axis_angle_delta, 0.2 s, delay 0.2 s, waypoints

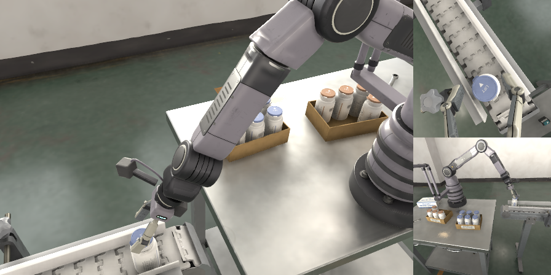R 596 -32 122, 50 -17 -85, -33 -94 0, 56. Camera 618 353 683, -27 -69 -67, -93 36 0

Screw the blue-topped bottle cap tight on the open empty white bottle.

position: 0.1 -0.2 0.0; rotation: 0.00 0.00 1.00 40.2
